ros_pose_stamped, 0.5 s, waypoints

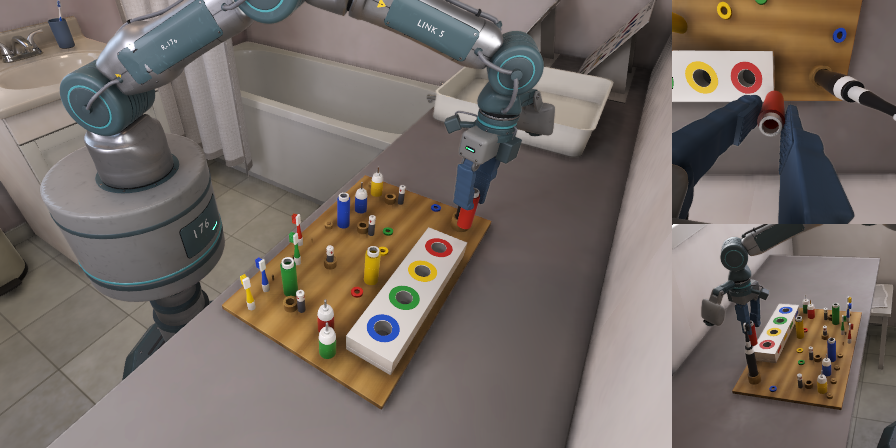R 746 64 155, 0 2 -100, 56 83 1, 26. Camera 667 -602 616, -21 73 -65, 96 28 0
pose: {position: {x: 0.7458, y: 0.0640, z: 0.1553}, orientation: {x: -0.292, y: -0.956, z: -0.008, w: 0.003}}
gripper: {position: 0.0261}

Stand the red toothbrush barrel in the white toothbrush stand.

pose: {position: {x: 0.7077, y: 0.0212, z: 0.1298}, orientation: {x: -0.399, y: -0.917, z: -0.014, w: 0.004}}
gripper: {position: 0.0000}
